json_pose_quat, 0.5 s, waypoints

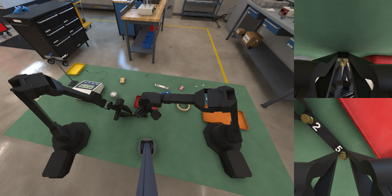R 212 11 882, 0 -1 -100, 71 -70 1, 21. L 223 116 865, -11 -82 -56, 99 -13 0, 19. Head 0 55. Camera -88 0 1508, 57 0 -82, 0 -100 0
{"right": {"position": [0.212, 0.011, 0.882], "rotation": [0.004, 0.922, 0.388, 0.001], "gripper": 0.021}, "left": {"position": [0.223, 0.116, 0.865], "rotation": [0.311, 0.665, 0.580, -0.352], "gripper": 0.019}, "head": [0.000, 0.960]}

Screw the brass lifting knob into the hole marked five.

{"right": {"rotation": [0.006, 0.869, 0.495, -0.001]}, "left": {"position": [0.223, 0.117, 0.865], "rotation": [0.308, 0.666, 0.584, -0.348], "gripper": 0.010}}
